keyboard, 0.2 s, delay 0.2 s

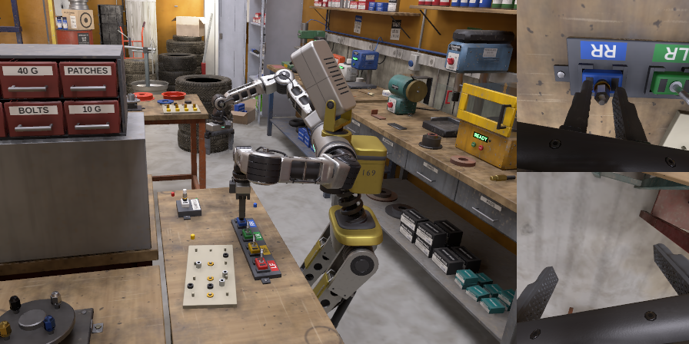R -147 626 1860, 0 100 0, -76 0 -65, 110. L -31 695 1395, 0 100 0, 6 0 -100, 24. Base. Camera 757, 1 36 93, 100 -4 0

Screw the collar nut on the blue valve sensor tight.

L> q23
